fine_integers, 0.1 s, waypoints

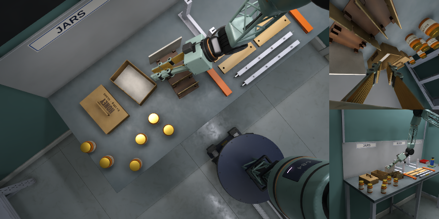R 798 216 128, 32 74 -60, -66 62 42, 22. Camera 577 350 1104, 8 -6 -99, -60 -80 0
79761,21587,12751,-7148,22700,9093,2203

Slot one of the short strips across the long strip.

78546,19997,12751,-9241,22119,8770,2203
